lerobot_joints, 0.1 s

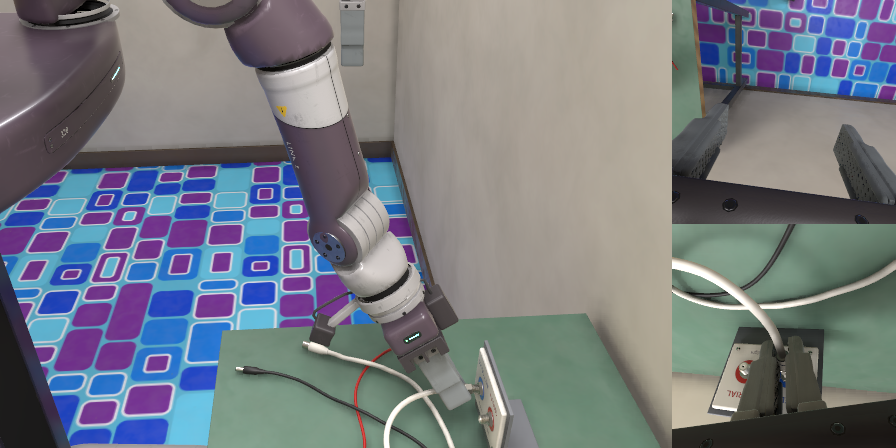R joints -3 53 44 69 36 -20 -44, 558 -208 860, 51 -17 -84, -8 97 -25, 11. L joints -3 22 12 104 0 43 3, 447 171 1119, 0 0 -100, 0 100 0, 94. Torso joints 837. Base. Camera 450 -711 1410, -3 83 -55, 100 2 -1
{"right_j1.pos": -2.9, "right_j2.pos": 53.1, "right_j3.pos": 43.6, "right_j4.pos": 68.6, "right_j5.pos": 36.4, "right_j6.pos": -19.7, "right_j7.pos": -43.5, "right_grip.pos": 11, "left_j1.pos": -2.6, "left_j2.pos": 22.2, "left_j3.pos": 11.8, "left_j4.pos": 103.6, "left_j5.pos": -0.1, "left_j6.pos": 42.5, "left_j7.pos": 2.6, "left_grip.pos": 100, "t1.pos": 836.7, "forward.pos": 0.0, "left.pos": 0.0, "turn_left.pos": 0.0}

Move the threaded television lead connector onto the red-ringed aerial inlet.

{"right_j1.pos": -10.0, "right_j2.pos": 61.9, "right_j3.pos": 33.4, "right_j4.pos": 72.6, "right_j5.pos": 58.5, "right_j6.pos": -34.0, "right_j7.pos": -64.4, "right_grip.pos": 8, "left_j1.pos": -2.5, "left_j2.pos": 22.3, "left_j3.pos": 11.8, "left_j4.pos": 103.5, "left_j5.pos": 0.0, "left_j6.pos": 42.6, "left_j7.pos": 2.5, "left_grip.pos": 100, "t1.pos": 836.7, "forward.pos": -0.1, "left.pos": 0.2, "turn_left.pos": 0.0}
